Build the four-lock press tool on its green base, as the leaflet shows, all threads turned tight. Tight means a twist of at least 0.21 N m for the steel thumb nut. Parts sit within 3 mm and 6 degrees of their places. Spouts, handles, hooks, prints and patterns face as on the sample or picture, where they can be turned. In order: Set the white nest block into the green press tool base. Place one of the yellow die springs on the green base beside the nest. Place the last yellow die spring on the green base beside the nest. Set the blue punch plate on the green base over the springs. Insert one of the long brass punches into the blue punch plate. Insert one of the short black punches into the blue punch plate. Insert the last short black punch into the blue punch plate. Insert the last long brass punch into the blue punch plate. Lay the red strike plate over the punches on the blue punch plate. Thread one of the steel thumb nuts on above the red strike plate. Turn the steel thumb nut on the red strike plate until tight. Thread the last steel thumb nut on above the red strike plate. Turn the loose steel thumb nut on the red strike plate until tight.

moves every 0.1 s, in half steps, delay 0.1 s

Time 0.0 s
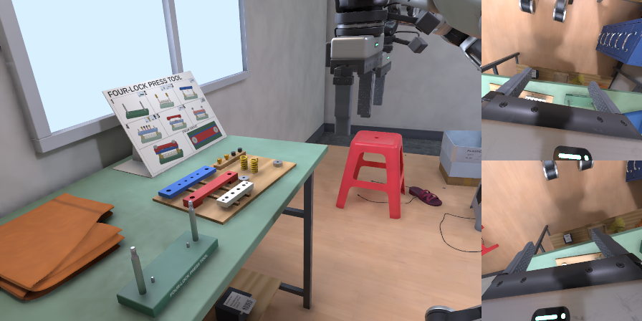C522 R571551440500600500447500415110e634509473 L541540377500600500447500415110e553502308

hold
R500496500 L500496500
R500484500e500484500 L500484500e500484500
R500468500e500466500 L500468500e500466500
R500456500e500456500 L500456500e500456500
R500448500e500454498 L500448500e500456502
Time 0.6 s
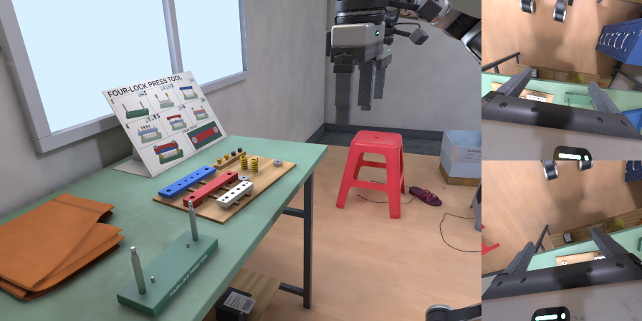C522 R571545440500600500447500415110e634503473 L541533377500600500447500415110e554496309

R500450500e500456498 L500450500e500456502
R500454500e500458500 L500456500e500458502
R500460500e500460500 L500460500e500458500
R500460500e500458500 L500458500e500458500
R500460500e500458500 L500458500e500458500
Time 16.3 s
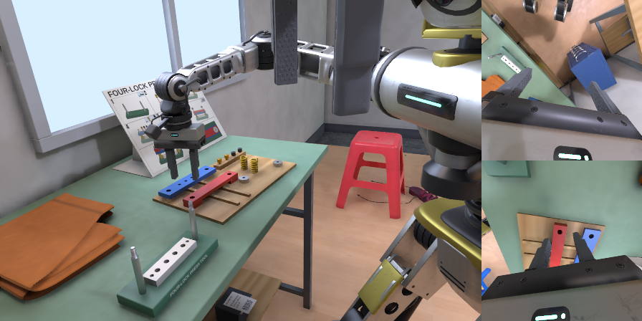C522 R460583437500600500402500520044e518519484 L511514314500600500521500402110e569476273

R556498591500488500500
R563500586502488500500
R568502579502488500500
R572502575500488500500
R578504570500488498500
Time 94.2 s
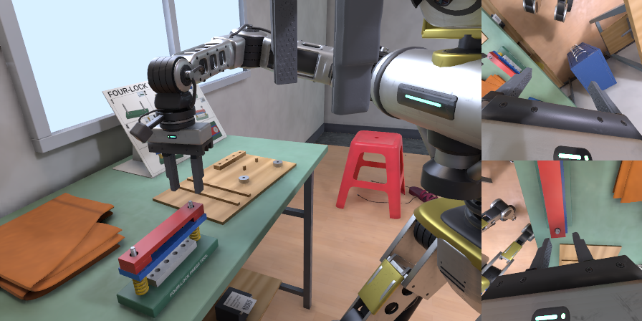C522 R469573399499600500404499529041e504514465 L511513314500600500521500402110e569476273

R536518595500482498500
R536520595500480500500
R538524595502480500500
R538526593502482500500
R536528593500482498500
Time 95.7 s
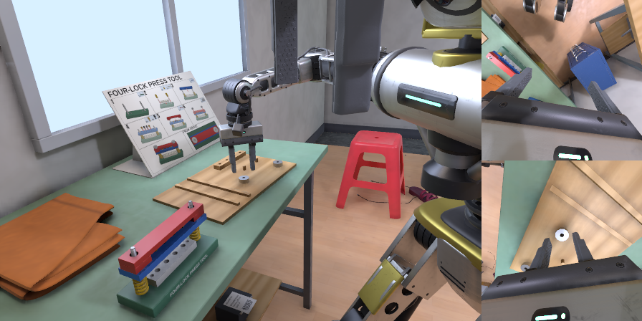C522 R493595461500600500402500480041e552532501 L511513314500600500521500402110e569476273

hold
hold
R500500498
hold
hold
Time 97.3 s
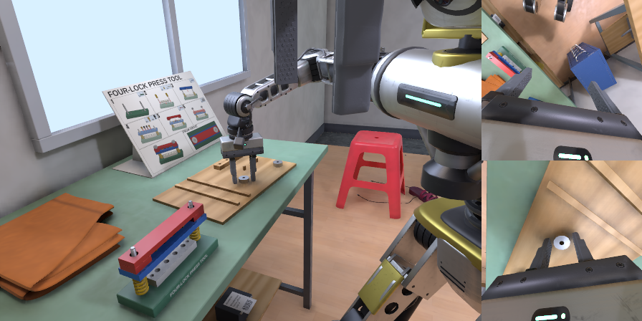C522 R493603461500600500402500480029e551532501 L511513314500600500521500402110e569476273

R500500500500500500471
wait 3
R500494500
R500486500
R497478494500494500500
R494470484500486500500
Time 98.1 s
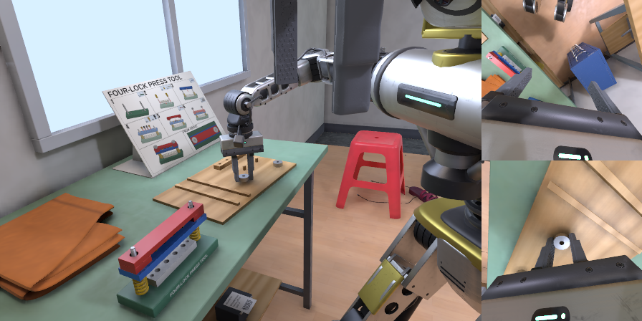C522 R493600461500600500402500479029e551532501 L511513314500600500521500402110e569476273

R489466473500478500500
R486462463500470498500
R483462453500466498500
R480462446500464500500
R480464444500464500500e450478479
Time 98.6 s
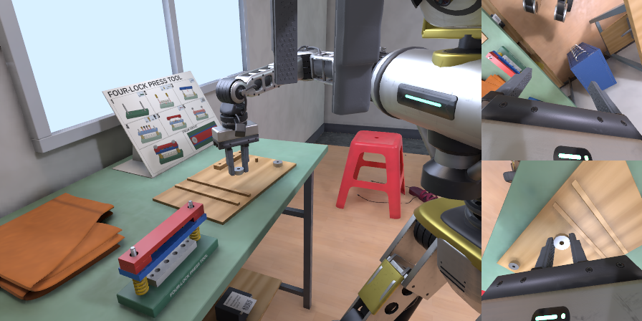C522 R489590450500600500412500453029e542530499 L511513314500600500521500402110e569476273

R480464442500464500500e447474477
R478466442500464500500e447474475
R478468440498466500500e447474469
R478470440498466500500
R480470440500464500500
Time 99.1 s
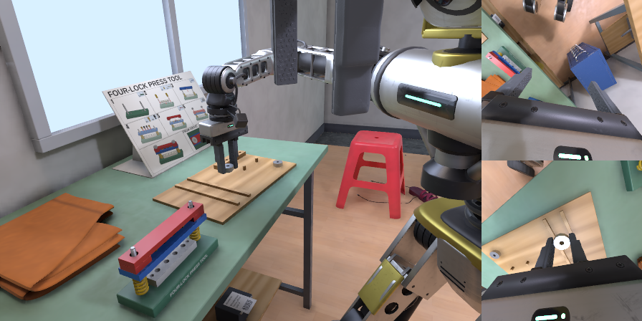C522 R483581434500600500433500426029e527522491 L511514314500600500521500402110e569476273

R478470440500464500500
R478472438500464500500
R478474438498464500500
R478474440498466500500
R478474440500466500500
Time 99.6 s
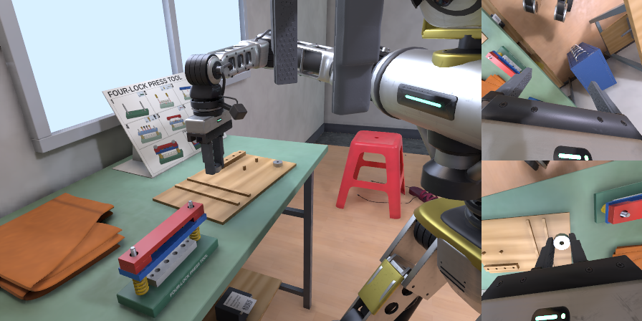C522 R477573417500600500461500408029e514517479 L511513314500600500521500402110e569476273

R478474438500464500500
R478476438500464500500
R478478438498464502500
R480480440498464502500
R481482448500466500500e475484450
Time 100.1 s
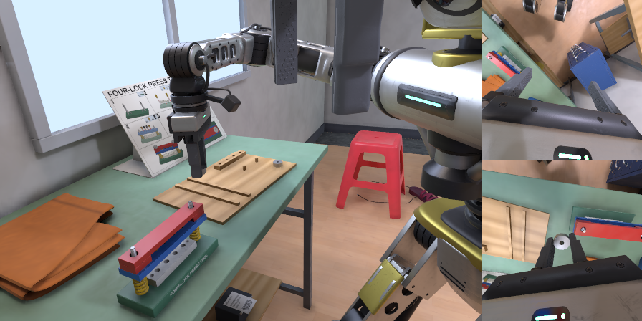C522 R471567400500600500495500400029e504513465 L511513314500600500521500402110e569476273

R484488457500466500500
R488492465500464500500
R491498475500468500500
R494502484500474500500
R497504490498482500500
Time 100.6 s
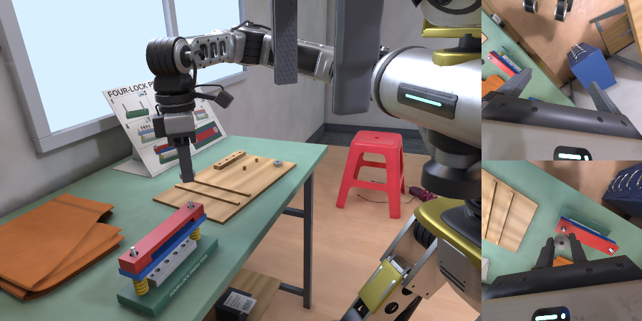C522 R468566392500600500525500403029e500512456 L511514314500600500521500402110e569476273

hold
hold
hold
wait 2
R500516502502484500500
R500532502500468500500
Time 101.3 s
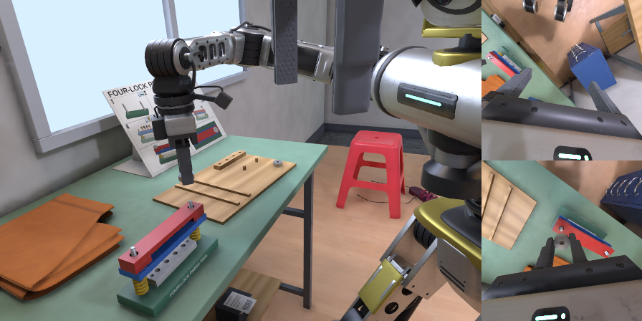C522 R468567391500600500533500405029e500513456 L511513314500600500521500402110e569476273

R500544500500462500500
R500544500500462500500
R500536500500462500500
R500522500500464502500
R500516500500478502500
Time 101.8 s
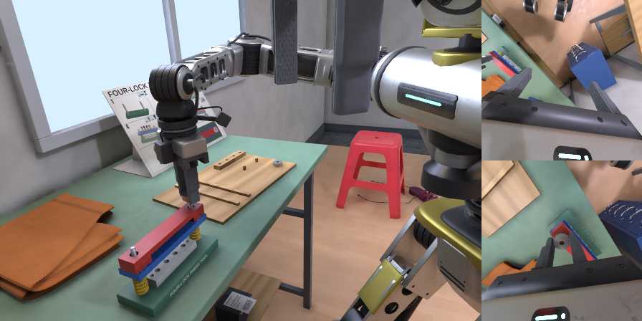C522 R468577391500600500564500423029e499518456 L511513314500600500521500402110e569476273

R500514500
hold
R500502500500500500500
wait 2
R500502500500544500500e502490500
R500502500500588500500
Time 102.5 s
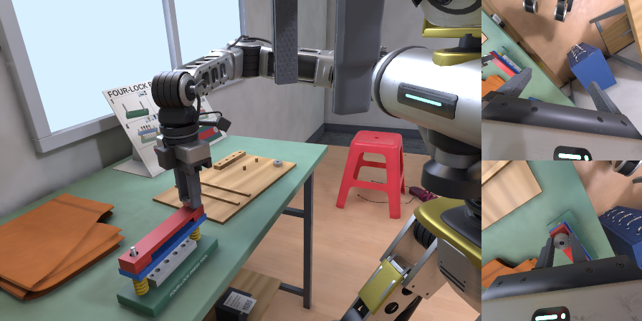C522 R468579391500600500563500422029e499518456 L511513314500600500521500402110e569476273

R500502500500604500500
R500502502500606500500
R500502502500606500500
R500502502500606500500e502486498
R500502502500606500500
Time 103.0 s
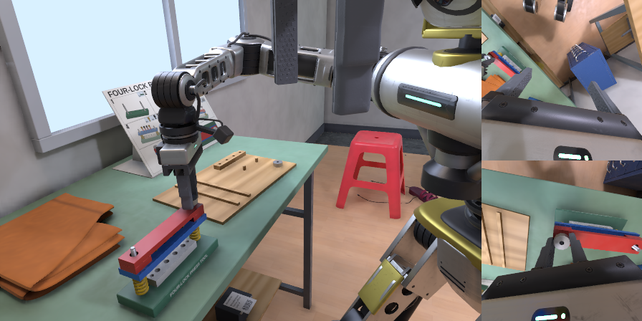C522 R468579391500600500471500404029e499516456 L511513314500600500521500402110e569476273

R500502502500606500500
R500502502502606500500
R500502502502606500500
R500502502500606500500
R500502502500606500500e502488498
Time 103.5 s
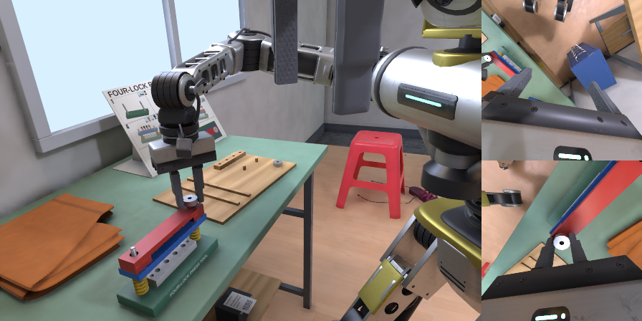C522 R468579391500600500404500472029e499515456 L511513314500600500521500402110e569476273

R500502502502606500500
R500502502502606500500
R500502502500606500500
R500500502500604500500e502486496
R500500502502604500500
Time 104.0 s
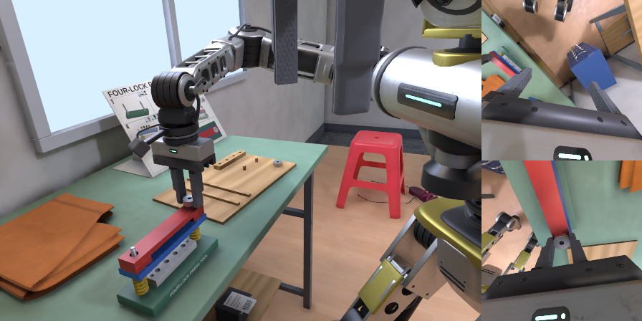C522 R468579391500600500424500565029e500512455 L511513314500600500521500402110e569476273

R500500502502606500500
R500500502500606500500
R500500502502606500500
R500500502502606500500e503482492
R500500500500606500500
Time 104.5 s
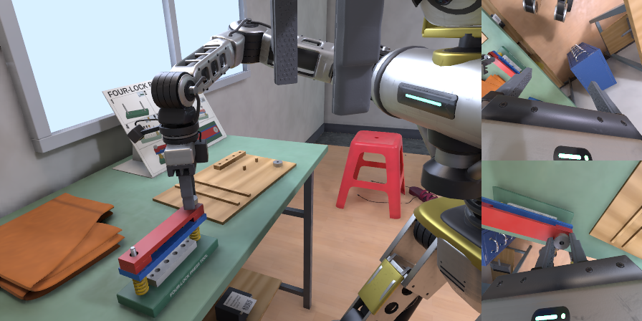C522 R468579391500600500513500599029e500508454 L511514314500600500521500402110e569476273

R500500500502606500500
R500500500502606500500
R500500500500606500500
R500500500500606500500
R500500500502604500500e503480490
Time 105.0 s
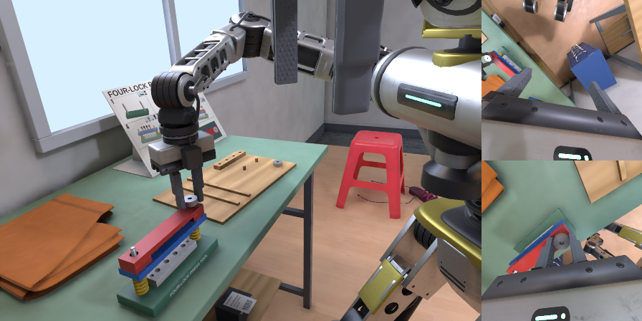C522 R468579391500600500590500543029e501505453 L511513314500600500521500402110e569476273

R500500500502598500500
R500500500500562500500
R500500500500522500500
hold
hold
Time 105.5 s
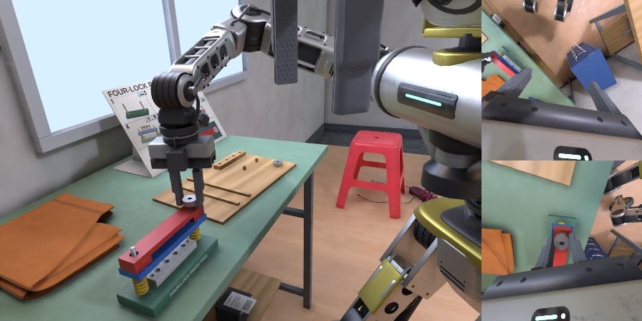C522 R468579391500600500599500488029e501503451 L511513314500600500521500402110e569476273

R500500500500500500510
hold
hold
hold
R500500500500492500500
